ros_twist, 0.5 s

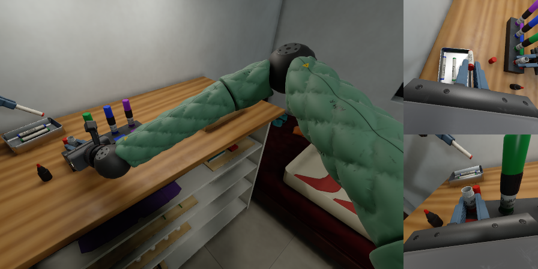R 607 399 57, 52 83 -17, 85 -53 0, 20. L 686 600 161, 48 -48 -73, -70 -71 0, 12. Base. Camera 147 6 437, 80 -1 -59, -1 -100 1

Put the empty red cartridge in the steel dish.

right_twist: {linear: {x: 0.000, y: 0.000, z: 0.000}, angular: {x: 0.00, y: 0.00, z: 0.00}}
right_gripper: {position: 0.001}
left_twist: {linear: {x: 0.040, y: 0.102, z: -0.089}, angular: {x: -0.24, y: -0.28, z: 0.25}}
left_gripper: {position: 0.000}
cmd_vel: {linear: {x: 0.000, y: 0.000}, angular: {z: 0.000}}
